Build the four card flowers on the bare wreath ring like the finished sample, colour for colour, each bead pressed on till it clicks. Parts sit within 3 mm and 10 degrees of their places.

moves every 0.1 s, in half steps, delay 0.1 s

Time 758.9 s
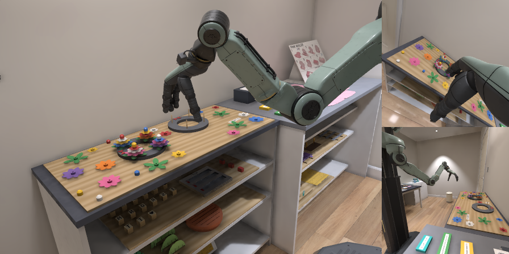C521 R493567449500600500433500575115t519487648i527625649m505626650r484626645e579566447

hold
Rm500498500
Ri497500500m500477498r500488501
Ri495500500m501448482r500451492
Ri493500499m502437455r502430465
Rm502455450r503442438
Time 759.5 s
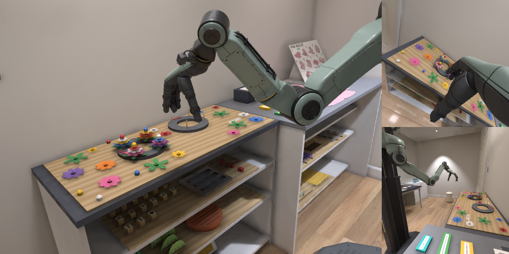C521 R493567449500600500433500575111t519487648i526625649m505610649r484617646e579566447

Rm502481466r503474446
Rm501496487
Rm500499493r500500492
Rm500500494
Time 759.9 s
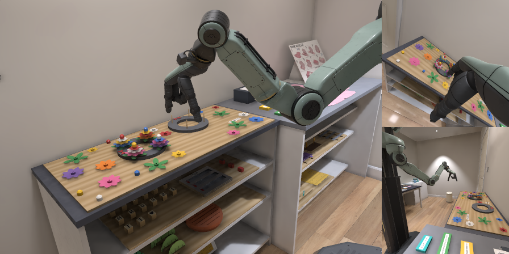C521 R493567449500600500433500575081t520487647i520621650m508553595r486548582e579566447

B500500502
B500500507
B500500513
B500500520
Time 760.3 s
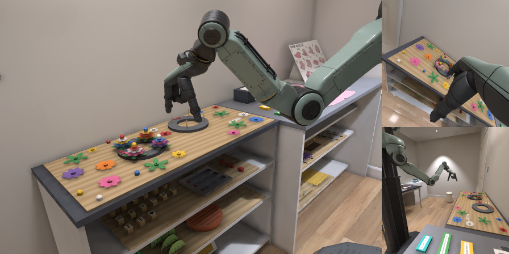C521 R493567448500600500433500574081t520487647i520621650m508553590r486548580e579566446

R500500497 B500500527
B500500533
B500500538
B500500543
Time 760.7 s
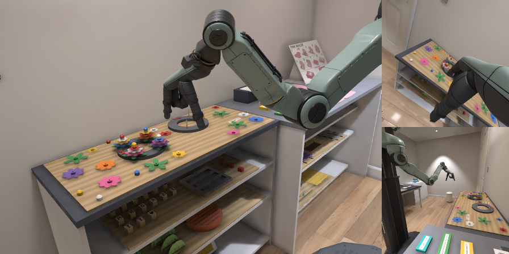C521 R494567436500600500428500570081t520487647i520621650m508553590r486548580e580566439

B500500548
B500500553
R500500497 B500500557
B500500560
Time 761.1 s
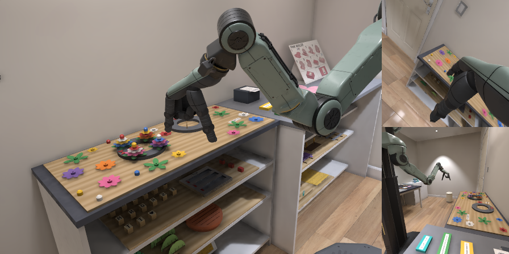C521 R498567412500600500419500559081t520487647i520621650m508553590r486548580e583566425

B500500563
B500500565
B500500567
B500500568
